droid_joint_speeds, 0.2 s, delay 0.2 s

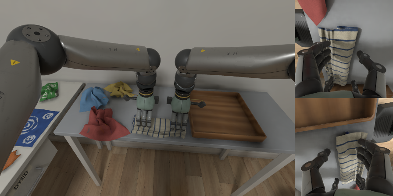R joints 109 14 -119 82 -69 23 -19, 585 -92 36, -3 0 -100, -100 6 3, 72, tips 0 -46 145, 23 43 147, 0 44 147, -23 43 147. L joints 109 8 -120 78 -68 25 -24, 590 54 35, -2 1 -100, 100 -7 -2, 69, tips 0 44 145, 23 -42 146, 0 -42 147, -23 -43 147. Torso joints 616. Base. Camera 140 7 551, 75 7 -66, 9 -100 0

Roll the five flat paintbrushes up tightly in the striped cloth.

[-0.03, 0.02, 0.00, 0.03, 0.03, -0.06, 0.02, 0.52, 0.000, 0.008, 0.000, 0.000, -0.009, 0.000, 0.000, 0.000, 0.000, 0.000, -0.009, 0.000, -0.05, -0.02, -0.02, -0.05, 0.02, -0.02, 0.00, 0.51, 0.000, -0.008, 0.001, 0.000, 0.006, 0.000, 0.000, 0.008, 0.000, 0.000, 0.007, 0.000, 0.000, 0.000, 0.000, 0.00]
